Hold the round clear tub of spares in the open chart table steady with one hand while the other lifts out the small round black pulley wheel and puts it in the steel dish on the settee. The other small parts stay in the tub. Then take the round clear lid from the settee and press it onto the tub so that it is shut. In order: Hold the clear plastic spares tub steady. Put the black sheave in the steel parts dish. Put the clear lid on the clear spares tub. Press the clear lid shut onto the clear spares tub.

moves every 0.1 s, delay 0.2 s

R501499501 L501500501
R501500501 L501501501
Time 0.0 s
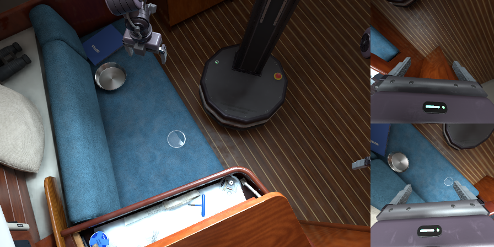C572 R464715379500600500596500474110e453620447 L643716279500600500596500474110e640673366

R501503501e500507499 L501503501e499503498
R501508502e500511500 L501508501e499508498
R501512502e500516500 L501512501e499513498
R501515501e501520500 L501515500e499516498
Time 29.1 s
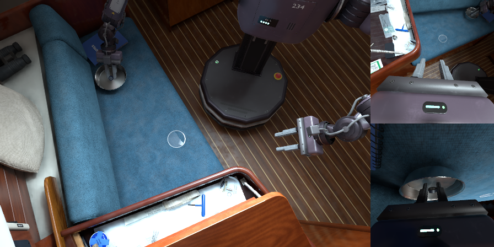C572 R407804404494578438600501491021e453685449 L572719303433574500500500600036e682671344

hold
hold
hold
hold
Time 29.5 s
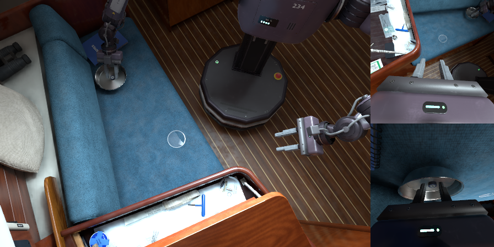C572 R408804404494578438600500491033e453685449 L572719302433574500500500600036e681671344

R499491501501498501500
R500479500502496502540
R504469496503492503540
R509467494505489505540
R515476488506486506540
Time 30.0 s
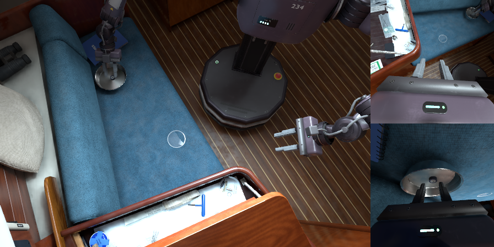C572 R408799404495580440600502495034e455682457 L571719302433574500500500600036e681671344

R520487482506485507540
R523495479506485507540
R524498479506485506529
R524498479506485506500
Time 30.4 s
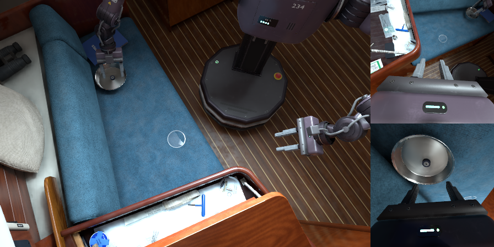C572 R415791397499584446598512517078e459675465 L571719302433574500500500600036e682671344

R524498479506485507500
R524498479506485507500
R523498480506485507500
R523498479506485507500
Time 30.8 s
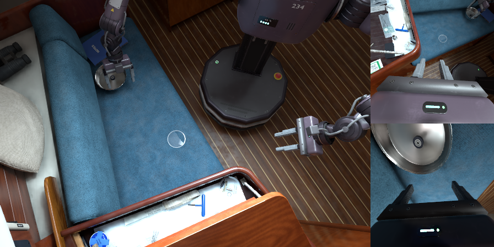C572 R425790388502589455590518540100e458674463 L571719302433574500500500600036e682671344

R524498479506485507500
R523498479506485507500
R523498479506485507500
R523498478506485506500
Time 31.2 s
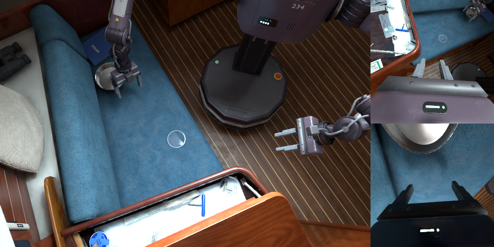C572 R435790378502593464575522562100e456676458 L571719302433574500500500600036e682671344

R523498478506485507500
R525500477506485507500
R526502476506485507500
R527503475506485507500
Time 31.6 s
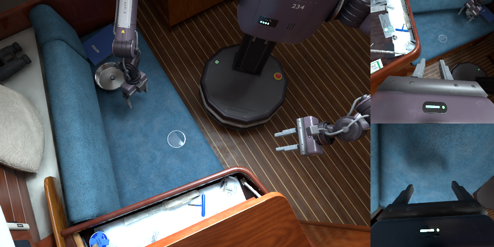C572 R445789368499596474556522580100e453680450 L571719302433574500500500600036e682671344

R529505473506485507500
R529506472506485507500
R529507472506486507500
R530506472506486506500
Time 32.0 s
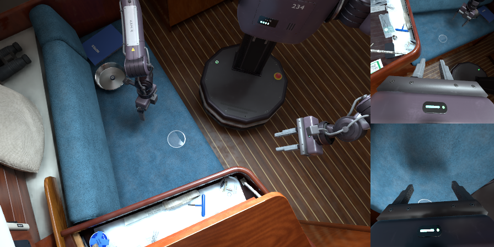C572 R457792356494598482534519592100e451687437 L571719302433574500500500600036e682671344

R530506472506486506500
R529506472506485507500
R529506472506485507500
R528506472506486507500e522509450
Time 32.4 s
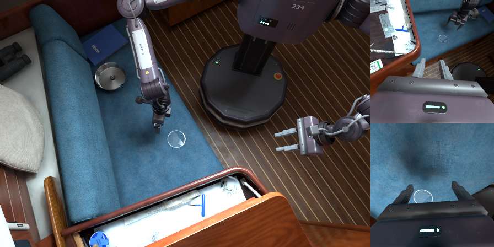C572 R470795344488599490511512599100e454695417 L571719302433574500500500600036e682671344

R527506474506486507500
R522504478504489505500
R516503485503492504500
R508501493
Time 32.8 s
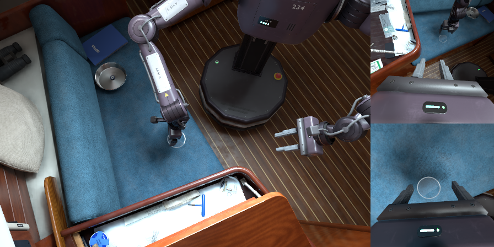C572 R481798331480598495488502599100e463700396 L572719302433574500500500600036e682671344

hold
hold
hold
hold
